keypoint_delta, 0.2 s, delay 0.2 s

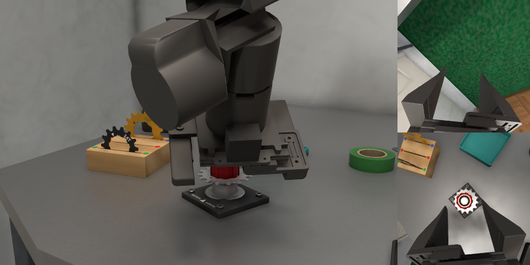R 26 163 519, -4 86 50, 100 -1 9, 75. L 121 124 -4, 0 100 -1, 16 -1 -99, 75. Camera 232, 0 26 96, 100 2 0

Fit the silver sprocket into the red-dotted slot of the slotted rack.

R500507500499499498499501498
